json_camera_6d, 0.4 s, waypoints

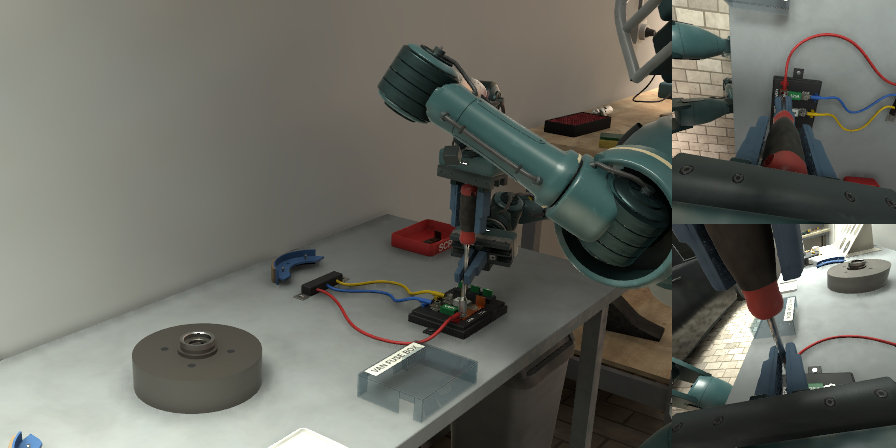R 220 88 1509, -47 53 -71, -88 -17 45, 7. L 223 -3 1482, -2 95 31, -70 -24 68, 39. Base. Camera 652, 2 -95 -31
{"right": {"position": [0.220, 0.088, 1.509], "rotation": [-0.122, -0.829, -0.546, -0.876, -0.168, 0.451], "gripper": 0.007}, "left": {"position": [0.223, -0.003, 1.482], "rotation": [-0.717, 0.203, -0.667, -0.697, -0.239, 0.676], "gripper": 0.039}, "base": [0.000, 0.000, 0.000]}

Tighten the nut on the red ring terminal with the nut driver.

{"right": {"position": [0.220, 0.088, 1.509], "rotation": [-0.115, -0.831, -0.544, -0.871, -0.179, 0.458], "gripper": 0.008}, "left": {"position": [0.224, -0.003, 1.482], "rotation": [-0.685, 0.211, -0.697, -0.728, -0.222, 0.648], "gripper": 0.000}, "base": [0.000, 0.000, 0.000]}
